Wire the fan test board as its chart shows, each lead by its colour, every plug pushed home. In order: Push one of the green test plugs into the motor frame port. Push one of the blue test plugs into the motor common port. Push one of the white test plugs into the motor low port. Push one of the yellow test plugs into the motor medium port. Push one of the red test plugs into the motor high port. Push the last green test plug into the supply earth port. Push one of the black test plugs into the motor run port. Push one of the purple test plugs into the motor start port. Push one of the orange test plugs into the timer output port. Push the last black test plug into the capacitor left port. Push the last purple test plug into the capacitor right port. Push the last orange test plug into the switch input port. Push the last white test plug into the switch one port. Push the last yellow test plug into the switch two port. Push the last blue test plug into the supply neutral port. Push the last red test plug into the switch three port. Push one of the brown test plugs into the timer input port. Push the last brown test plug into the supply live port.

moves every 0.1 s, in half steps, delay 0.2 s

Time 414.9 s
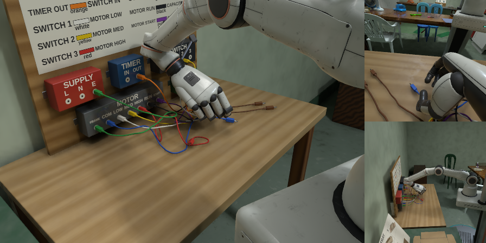C530 R527615468542587527556499417012t525543654i525591656m509562606r486557594l470556584e528519396

R533528514
R525530507
R519528500
R512516496
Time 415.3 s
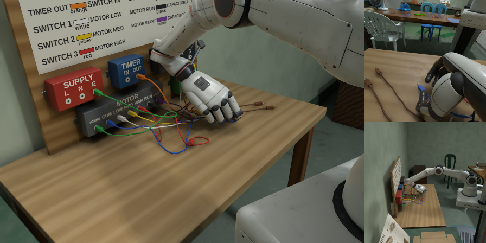C530 R534622470541587527558498418013t525542654i525591656m509562606r486557594l470556584e531521398

R508506494
R506500494
R508498490
R508498488
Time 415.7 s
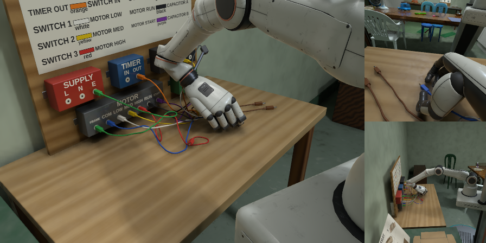C530 R536624469541587528558498418013t525542654i525591656m509562606r486557594l470556584e531520398

R508496490
R508498490
R508500490
R505504491
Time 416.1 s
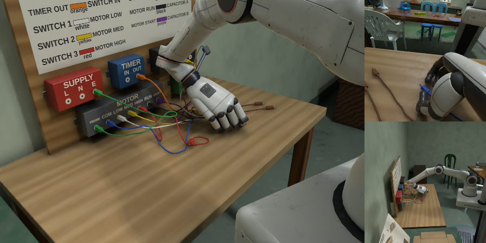C530 R537624468541587528558499419013t525542654i525591656m509562606r486557594l470556584e532517398

R503510497
R503510499
R503506499
R501502498
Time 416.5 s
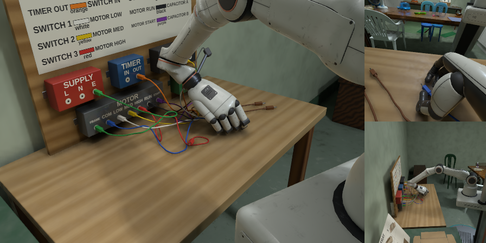C530 R538626467541587528558498418013t525542654i525591656m509562606r486557594l470556584e532517398

Rt499500501
Rt499499501
Ri499500501
hold
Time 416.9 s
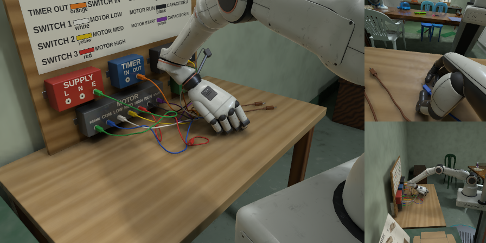C530 R538626467541587528558499418012t525543654i525591656m509562606r486557594l470556584e532517398

R501498498t498499501
R501494498
R496492494
R493494491
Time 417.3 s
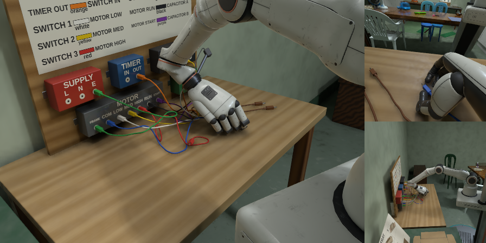C530 R538626467541587527558498419013t524542655i524591657m509562606r486557594l470556584e532517398

R494500494t501500499
R499506497
R501506498i500500499
R501504498
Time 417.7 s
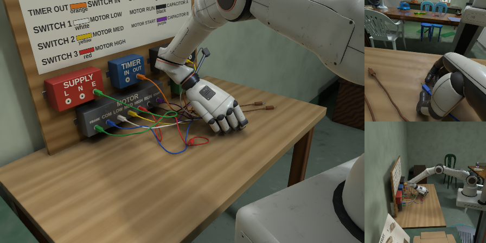C530 R537626466541587528558498418013t524542654i524591657m509562606r486557594l470556584e531517397

hold
hold
Rt499500501
Rt499502501i500498501
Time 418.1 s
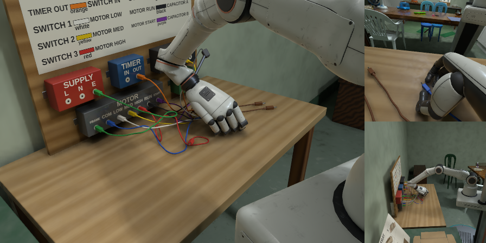C530 R536626466541587528558499418013t525542654i525591656m509562606r486557594l470556584e531517397

R499502496t499504501i500496501
R498502495
Rt499504500i500495500
R499502496i500495500
Ri501495500
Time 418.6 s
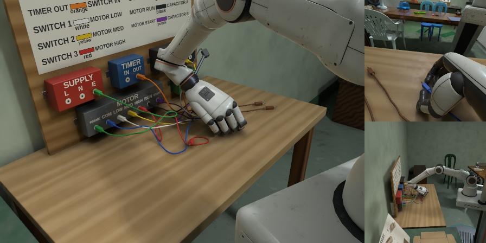C530 R536626466541587528558499418007t525546655i525587657m509561605r486557594l470556584e531517397

Rt499503500i501495500
Rt499501499i500497499
Rt500509496i501491495m500500496r500501497l500500497
Rt501517492i503485491m500499495r500500496
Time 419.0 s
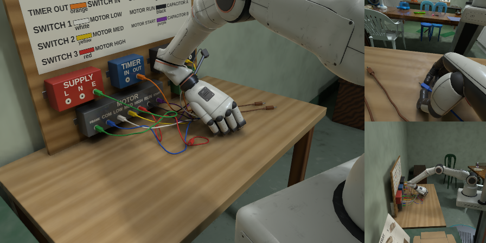C530 R536626465541587528558499418003t525548654i526582657m509561605r486557594l470556584e530517397

Rt502518491i504484490m500500495r500500496l501501496
Rt502514494i503486493m500500495r500500496l501501496
Rt501510497i500490496r500500496
Rt500506498i497493497m500500496r500501496l500501497
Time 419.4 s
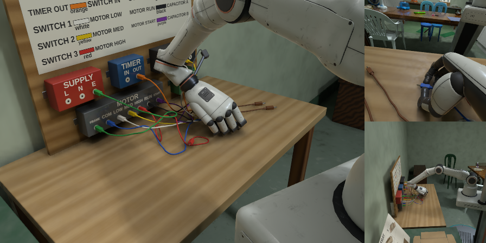C530 R536626465541587528558498418000t525552652i529579655m509562598r486557588l470557579e530517397

Rt501508498i500491496m500500496r500501496l500501497
Rt501511496i501488494m500500496r500501496l500501497
Rt501513495i502486493m500500496r499501496l500501497
Rt502515494i503484492m500501496r499501497l500501497
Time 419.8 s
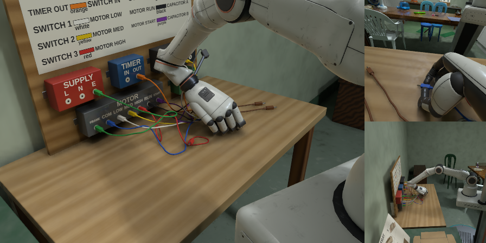C530 R536626465541587528558499418000t524552653i526580656m509562594r486558584l470558576e530517397

Rt503517492i504482490r500501497
Rt503520491i504481489m500502498r500502498
Ri504480489
R503498499r499502499
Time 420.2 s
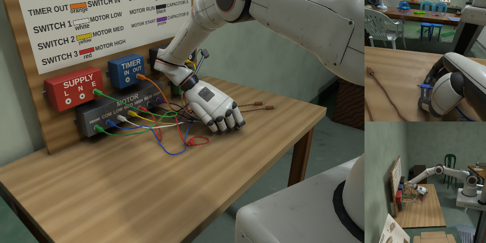C530 R536626465541587528558499418000t524552653i526579656m509563590r486559580l469559573e530517397

R503496499
R503492499t503518491i504482489
R501492498t502514494i502486492m500501499r500501499l500501499
R501494498t502509496i502490494m500501498r500501498l500501498
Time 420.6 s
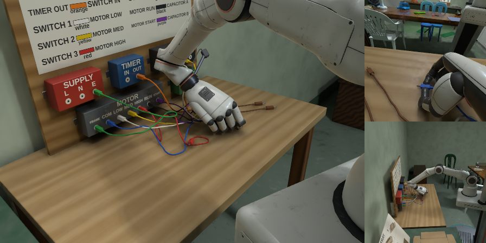C530 R536625465541587528558498419000t523552654i526579657m509564589r485561579l469559572e531517397

Rt502508497i502491495m500500499r500501499l500500499
hold
Rm500500501
hold
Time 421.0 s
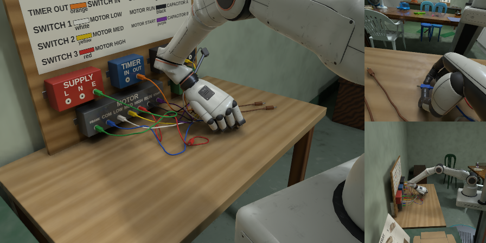C530 R536625465541587528558498419000t523552654i526579657m509564588r486562578l468560571e531516397

R503490499
R503482499
R500474500
R499468497
R493458491501494498500
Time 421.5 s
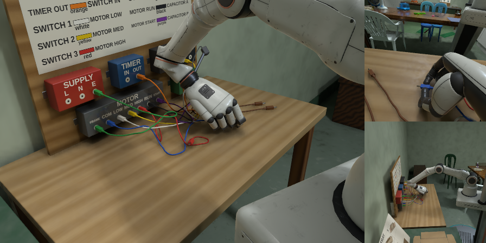C530 R536623465541587528558499419000t523552654i526579657m509565588r486562578l468560571e531514396

R484446484499488496500
R474428476498482493500t503510496i502490495r500500501l501500501
R469418472499480491500t502512494i502488493
R462412468499476491500t503514493i503486492
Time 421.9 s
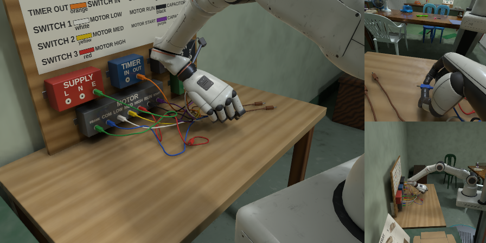C530 R533613463540586530563497423000t524552654i526579657m509565588r486562578l468560571e529503392

R458412469499472489500t503516493i503484491
R452422469499470489500t503518492i503482490
R445434470499468489500t504520490i503481488
R438450472499466489500
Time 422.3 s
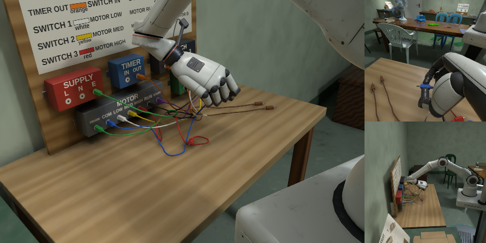C530 R525594458539584538577493437000t523552653i527579657m509565588r486562579l468560572e526489381

R434466475499466489500i504481488
R432480477499466489500
R429486478501466492500
R430490476500466494500
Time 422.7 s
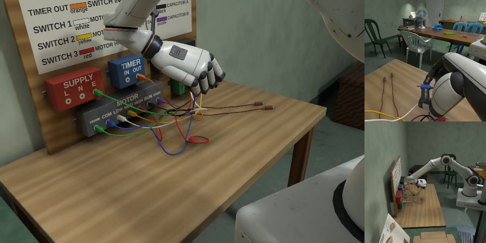C530 R510584452533582547590487459000t523552654i526579657m509565588r486562579l468560572e520484371

R432490477500466494500
R433490475501466492500
R433490473501464492500
R434490471500464494500
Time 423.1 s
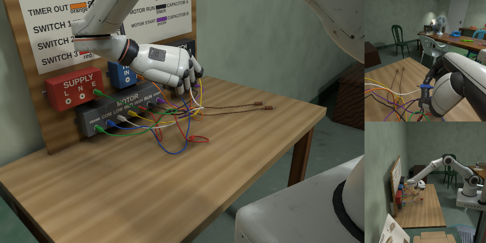C530 R494582448525580554597481483000t523552653i527579657m509565588r486562579l468560572e515482363

R436490471502466494500
R434488471502466494500
R433490468501464492500t504518491i503482489
R432488470500464494500t504519491
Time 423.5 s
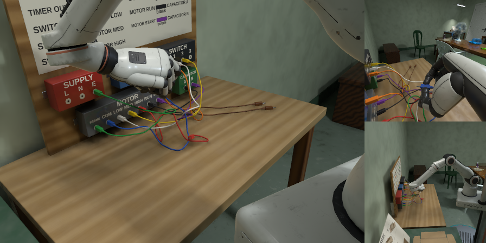C530 R476580441513578561596474512000t523552653i527579657m509565588r486562579l468560572e511480355

R434488471500466494500t505520490i504481488
R431486474502466494500i504481488
R428488475502464494500
R428488477502464494500
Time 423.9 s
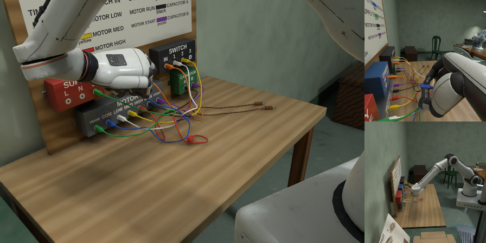C530 R462578436503578563589469534000t523552654i526579657m509565588r486562579l468560572e509479348

R429488478502466494500
R435488480502470494500
R444494485501474496500
R460516499501484498500
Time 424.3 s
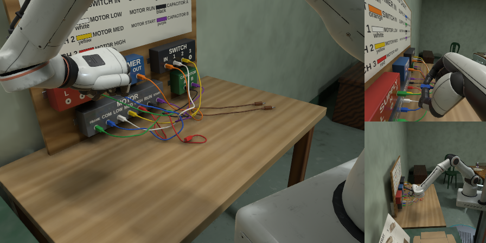C530 R445576431491577563576464555000t523552654i526579657m509565588r486562579l468560572e508479344

R477538511t505518492i504483490
R487544514t505520490i504481488
R492534512
R496522505
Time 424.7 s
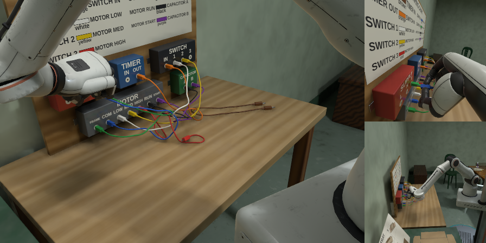C530 R437581431487577562570462561000t523552654i526579657m509565588r486562579l468560572e503485345

R499512502t505518491i504482489
R502504501t504514494i502486492m500500499r500500498l500500499
Rt504510496i502490495m500500498r499501498l500501499
Rt504509496i502492495m500500499l501500499
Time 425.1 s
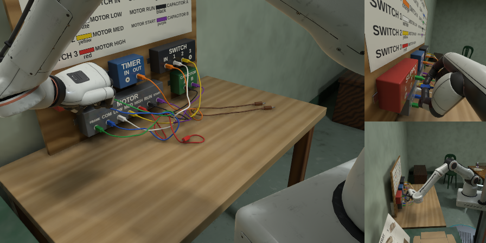C530 R435586433487577562570462561000t523552654i526579657m509565588r486562579l468560572e502487345

Rt503509496m500500501r499500500l501500500
Rr500499501l501499501
hold
hold
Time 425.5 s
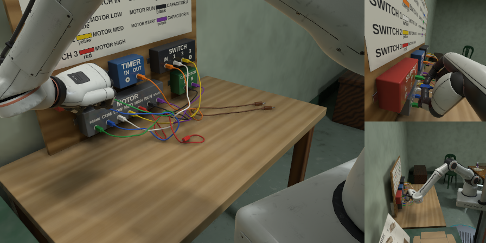C530 R435586433487577562570463561000t524552654i526579657m509565588r485562578l468560571e502487345

hold
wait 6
R498496499500504500500
R495494502500506500500
R495494502500508500500
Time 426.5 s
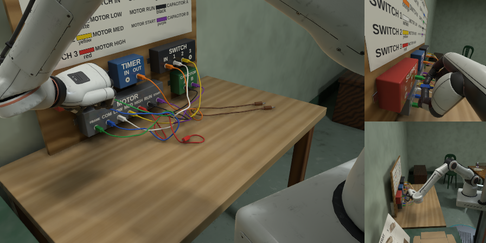C530 R435586433487577562570463561000t524552654i526579656m509565588r485561579l468559572e501488346

R495496502499508502500
R494496504
R493496508
R495496509
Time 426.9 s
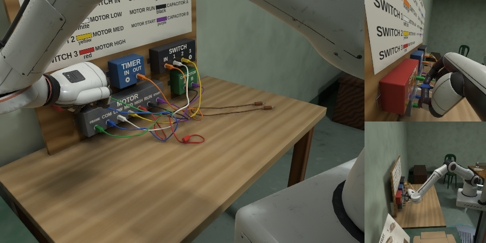C530 R433586434490577563573463557000t524552654i526579656m509565588r485561579l468559572e500491346

R496496505
R501498503
R503500503
R503502503
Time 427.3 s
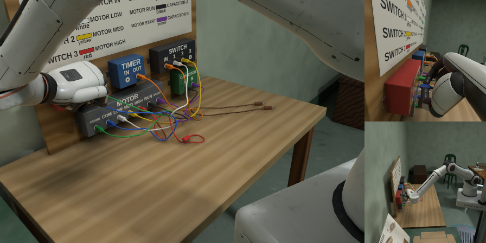C530 R432585435490577563573463557000t524552654i526579656m509565588r485561579l468559572e499492347

R505502504t503510496i501490495
R505502504t503512495i502488494
R505502504t504514494i503486493
Rt504516493i503484492
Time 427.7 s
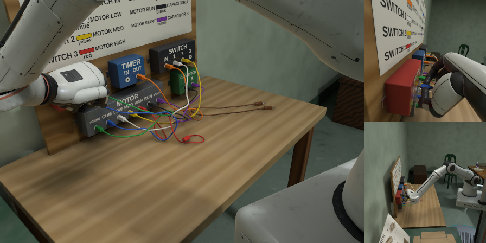C530 R433586436490577563573463557000t523552653i526579656m509565588r485561579l468559572e499492347

R501500504t505518491i503483490
R499498504t505520490i503481489
R497496503
hold
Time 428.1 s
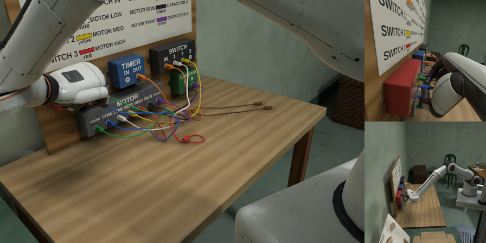C530 R433586436490577563573463557000t523552653i526579656m509565588r485561579l468559572e499493347

hold
hold
R499500504
R496500505
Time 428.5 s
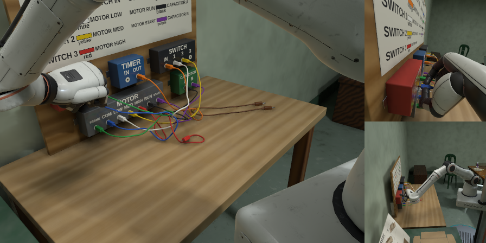C530 R432586436490577563573463557000t522552653i526579656m509565588r485561579l468559572e499493347

R496500505
R494502504
R492502506
R491500507
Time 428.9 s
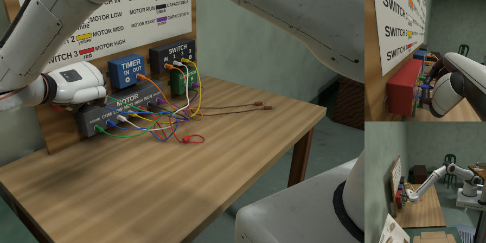C530 R432586436490577563573463557000t522552653i526579656m509565588r485561579l468559572e498494348

R492500506
R490500505
R489500507
R489500509
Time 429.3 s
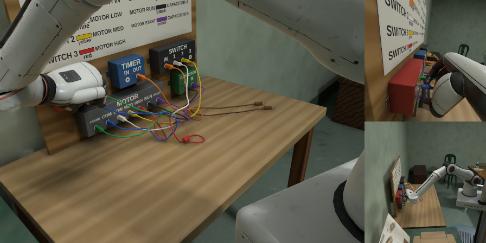C530 R431587437490577563574463557000t522553653i526579656m509565588r485561579l468559572e498495348

R488500511
R486500510t505519491
R485498512
R485498512
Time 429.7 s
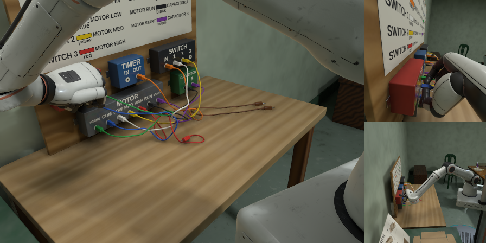C530 R431587437490577563574464557000t521554652i526580656m509565588r485561579l468559572e498495348

hold
hold
hold
R493498508t503509497i502489495
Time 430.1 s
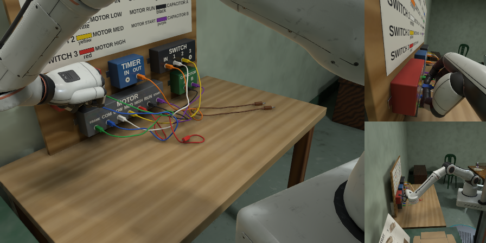C530 R430587437490577563574464557000t520554652i526580656m509565588r485561579l468559572e497496348

R499496510t501500500i500499500
R499496508t500499500i500501500
Rt501498500i500501500
Rt501498499i500501499
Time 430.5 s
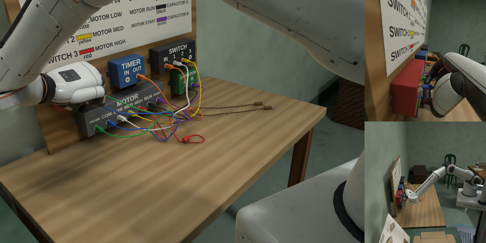C530 R430586438489577563573463557000t519552653i526581657m509565588r485561579l468559572e498495348

Rt501498500i500502500
Rt502492502i499508500m500498506r500498505l501498505
R504496499t503493502i499507500m500499508
R506490496t503496502i499504500m500499508r500497509l501498508
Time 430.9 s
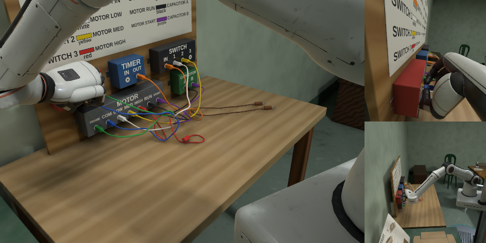C530 R430586438490577563573463557005t521549653i525585657m509564590r485560580l468558573e498496349

R507484492t503499501m500500509r500499506l501499505
R514476484m500500503r500500505l500500504
R521474476m500500503r500500503l501500502
R524472472m500500503r500500503l501500502
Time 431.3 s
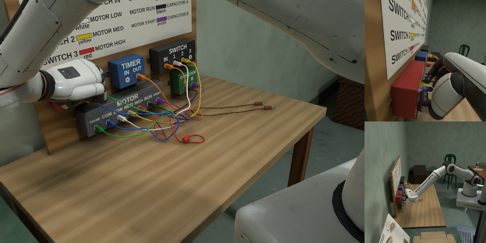C530 R432583436490577563573463557011t524544655i525590657m509563600r486558590l469557581e499492347

R524478474l501500502
R516486484501502498500m500500503r500499502l501499502
R508494494
Rm500499502r500499501
